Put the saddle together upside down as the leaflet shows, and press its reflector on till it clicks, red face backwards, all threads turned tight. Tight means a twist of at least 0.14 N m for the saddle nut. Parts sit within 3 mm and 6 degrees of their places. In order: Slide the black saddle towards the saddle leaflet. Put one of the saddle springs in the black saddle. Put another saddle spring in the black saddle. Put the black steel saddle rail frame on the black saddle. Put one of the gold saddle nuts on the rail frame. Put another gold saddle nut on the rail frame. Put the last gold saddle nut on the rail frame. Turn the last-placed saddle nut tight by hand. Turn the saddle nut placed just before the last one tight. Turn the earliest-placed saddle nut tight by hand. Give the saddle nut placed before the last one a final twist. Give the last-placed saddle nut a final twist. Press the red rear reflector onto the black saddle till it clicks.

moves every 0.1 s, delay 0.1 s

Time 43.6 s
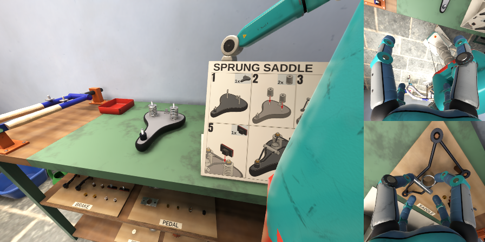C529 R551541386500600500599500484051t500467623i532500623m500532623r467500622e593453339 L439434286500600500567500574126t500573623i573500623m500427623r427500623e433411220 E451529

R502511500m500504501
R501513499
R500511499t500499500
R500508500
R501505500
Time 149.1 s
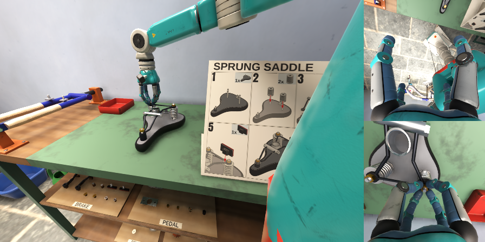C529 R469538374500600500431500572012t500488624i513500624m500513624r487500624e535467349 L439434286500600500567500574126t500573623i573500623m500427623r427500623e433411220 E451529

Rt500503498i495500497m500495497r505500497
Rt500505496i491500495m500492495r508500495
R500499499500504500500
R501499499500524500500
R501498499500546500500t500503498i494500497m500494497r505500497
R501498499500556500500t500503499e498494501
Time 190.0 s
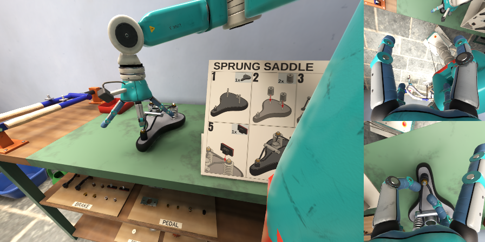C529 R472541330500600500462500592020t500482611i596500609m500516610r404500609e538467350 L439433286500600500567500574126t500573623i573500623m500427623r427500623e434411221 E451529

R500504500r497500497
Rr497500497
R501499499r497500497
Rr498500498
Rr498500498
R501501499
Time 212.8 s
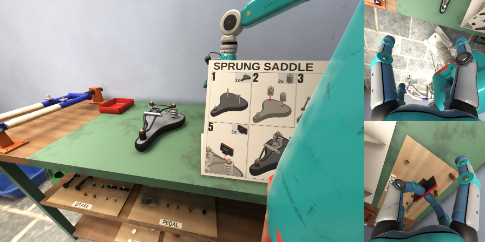C529 R542525380500600500536500593003t500492610i575500622m500509610r424500622e598449335 L439433286500600500567500574126t500573623i573500623m500427623r427500623e433411221 E451529

R438499503501497501500
R439500502500497500500
R438499501500496500500
R438500501
R439501500500497501500
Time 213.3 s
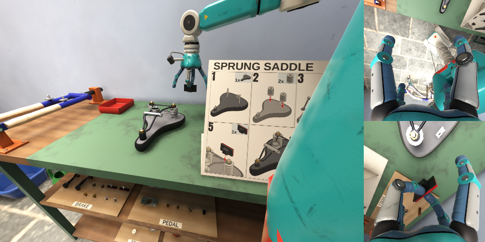C529 R508525382500600500530500595003t500492610i575500622m500509610r425500622e574458348 L439433286500600500567500574126t500573623i573500623m500427623r427500623e433411220 E451529

R442504499500497501500
R457514498501497500500
R475524498501498500500
R490526499
R498522500
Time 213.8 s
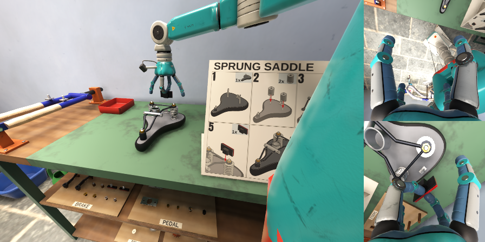C529 R485533382500600500526500597003t500492610i575500622m500509610r425500622e550466351 L439433286500600500567500574126t500573623i573500623m500427623r427500623e434411221 E451529

R501513499
R501506499
R501501499
hold
hold
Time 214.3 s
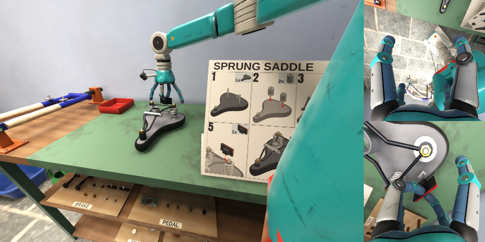C529 R484539382500600500526500597003t500492610i575500622m500509610r425500622e548470351 L439433286500600500567500574126t500573623i573500623m500427623r427500623e434411221 E451529

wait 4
R500498499
hold
hold
hold
Re498493500
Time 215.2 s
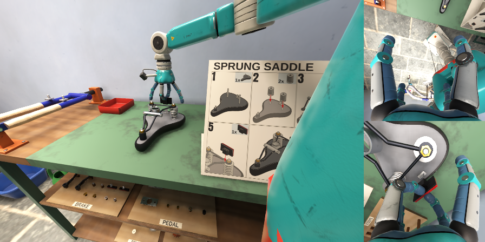C529 R484538382500600500526500597003t500492610i575500622m500509610r425500622e548470351 L439433286500600500567500574126t500573623i573500623m500427623r427500623e434411221 E451529

Re496486500
Re494485499 Le500500500
Re494486499
Re493486499
Re493484498
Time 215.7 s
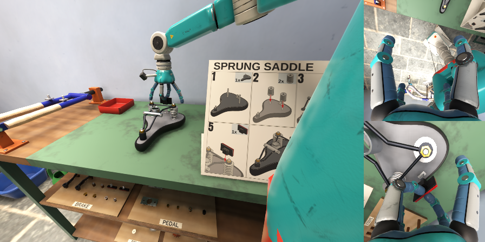C529 R484538382500600500526500597003t500492610i575500622m500509610r425500622e546464351 L439433286500600500567500574126t500573623i573500623m500427623r427500623e434411220 E451529

R500498499500499500500e490485498
Re491485497
hold
hold
hold
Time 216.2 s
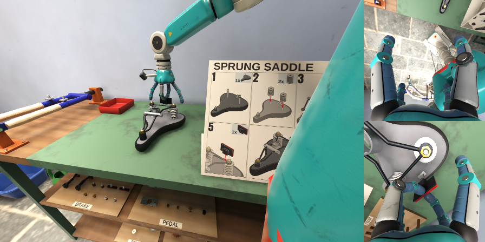C529 R484539382500600500525500597003t500492610i575500622m500509610r425500622e542456350 L439433286500600500567500574126t500573623i573500623m500427623r427500623e434411221 E451529

hold
hold
R502503500
R503508500
R502509500e497504500
R501507499e496503500
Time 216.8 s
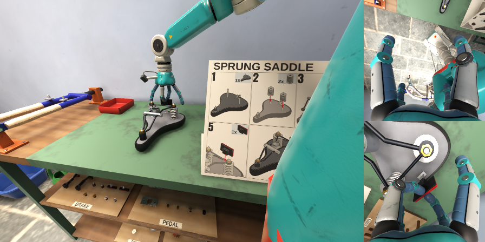C529 R485541382500600500525500597003t500492610i575500622m500509610r425500622e542458350 L439433286500600500567500574126t500573623i573500623m500427623r427500623e433411220 E451529

R500504499e498503500
R501503499e499502500
R501502500
R501501499
R500500499
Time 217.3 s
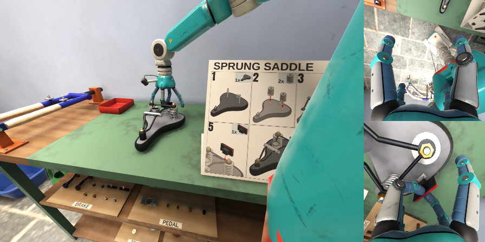C529 R485544382500600500525500597003t500492610i575500622m500509610r425500622e541459350 L439433286500600500567500574126t500573623i573500623m500427623r427500623e434411221 E451529

hold
hold
hold
R501501500493500502500t500505496m500491495
R501504500487501503500t500504497m500493496
R501505499487501504500m500495497
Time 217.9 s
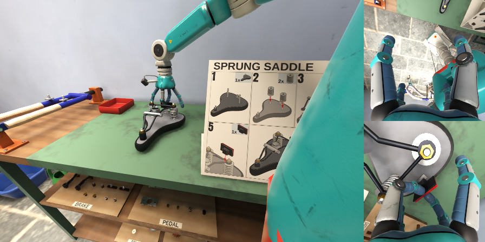C529 R485544382499600496525504597003t500492610i575500622m500509610r425500622e541460350 L439433286500600500567500574126t500573623i573500623m500427623r427500623e434411221 E451529

R501505499488500504500t500503498m500496497r499500500
R501504499490499503500t500502498i502500499m500496498r498500499
R501504499491500502500t500502499i504500499m500496498r497500499
R501505499494500501500i505500498r496500498
R501507498497500501500i505500498m500497499r495500498
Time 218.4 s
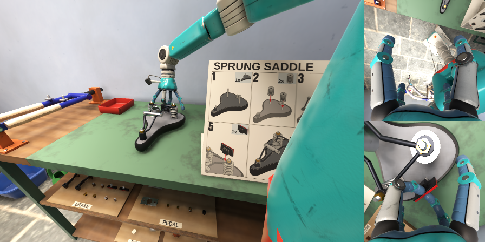C529 R485547382493597475525526593004t500492610i577500621m500509611r423500621e538470349 L439433286500600500567500574126t500573623i573500623m500427623r427500623e434411221 E451529

R501508499i504500498r495500497
R501509499t500503498i504500498r496500498
R502511499i503500498r497500498
R502513499t500502500r497500498
R502513500i502500498
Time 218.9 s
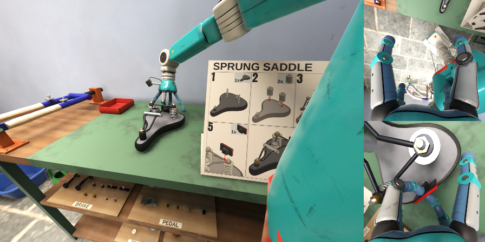C529 R484549382492596472524529593006t500491609i583500618m500510611r417500618e536473349 L439433286500600500567500574126t500573623i573500623m500427623r427500623e433411221 E451529

R502512500m500495498r498500499
Ri502500499
hold
hold
R502506499t500503502i498500501m500493497r501500501
R502502500t500504502i497500502m500493496r503500502
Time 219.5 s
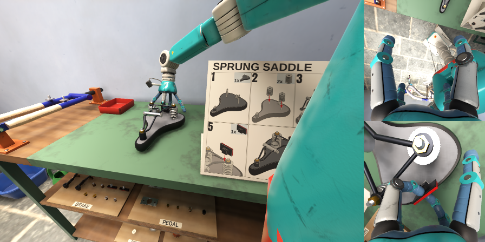C529 R484550382491596472524529593006t500491607i586500616m500511611r414500617e536473350 L439433286500600500567500574126t500573623i573500623m500427623r427500623e433411221 E451529

R502500500i496500502m500492496r504500502
R502498500i495500503m500492495
R502496500t500503500r504500502
R502496500i495500502r505500502
R502495500t500504497r505500503
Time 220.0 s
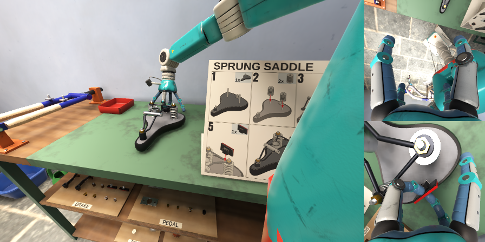C529 R484549382492596472524529593006t500491610i581500620m500511612r419500619e537472349 L439433286500600500567500574126t500573623i573500623m500427623r427500623e434411221 E451529

hold
R501496500t500505496i498500501m500493495r503500501
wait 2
Rt500503498m500497498r499500500
R501498500t500500499i501500499m500499500
Rt500498500m500502500
R501498499t500497499m500503500
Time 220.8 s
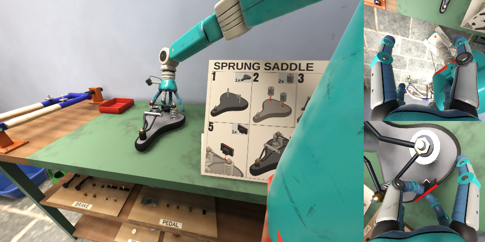C529 R485548382492596472524529593006t500490612i576500621m500510612r424500622e537472349 L439433286500600500567500574126t500573623i573500623m500427623r427500623e434411221 E451529

R501497499m500504500
R500495499502500499500t500501500m500501500
R500491499508500497500t500497500i509500496m500503500r491500495
R500487499514500496500t500495500i511500494m500504500r488500493
R501480499517500496500t500492500i515500491m500507500r489500493
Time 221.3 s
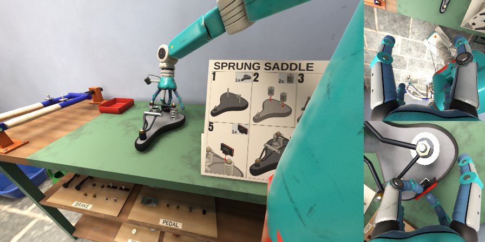C529 R485546382495598480525520595013t500487611i581500619m500513611r420500620e539468350 L439433286500600500567500574126t500573623i573500623m500427623r427500623e434411220 E451529

R500473498517500496500t500497500i511500492m500503500r489500492e508463498
R499466496511500498500t500491500i508500494m500510500r491500493
R498462493504500499500t500486502i504500496m500517503
R498462487t500483507i503500498m500521509r495500496
R496463481t500485508
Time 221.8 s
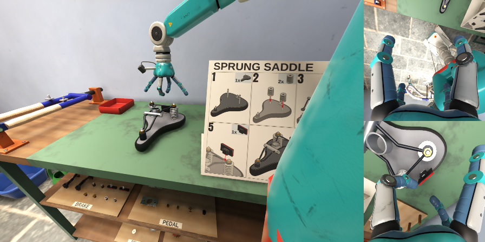C529 R484530380500600500526500597042t500472612i595500610m500527613r406500610e543452349 L439433286500600500567500574126t500573623i573500623m500427623r427500623e434411221 E451529

R494469476t500491506
R494477475
R496486480
R497493488
R499497495t500499500
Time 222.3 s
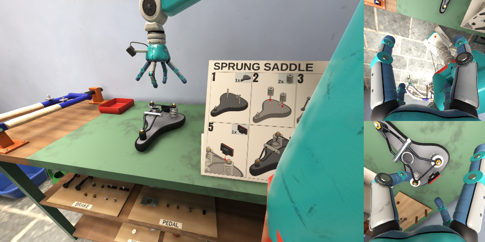C529 R481518369500600500526500597065t500461620i596500609m500539620r403500608e547443347 L439433286500600500567500574126t500573623i573500623m500427623r427500623e433411221 E451529

R500498498
hold
hold
hold
hold
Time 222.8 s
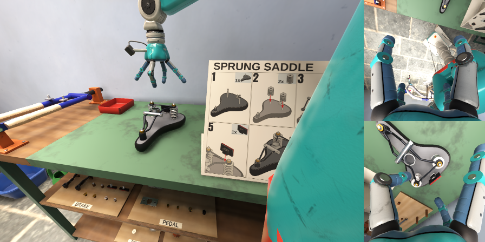C529 R481518368500600500526500597066t500460620i596500609m500539620r403500608e546443347 L439433286500600500567500574126t500573623i573500623m500427623r427500623e433411220 E451529

hold
hold
hold
hold
hold
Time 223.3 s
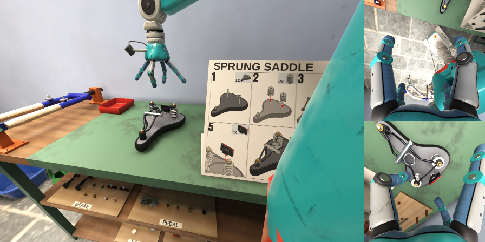C529 R481518368500600500526500597066t500460620i596500609m500539620r403500608e546443347 L439433286500600500567500574126t500573623i573500623m500427623r427500623e433411220 E451529

done
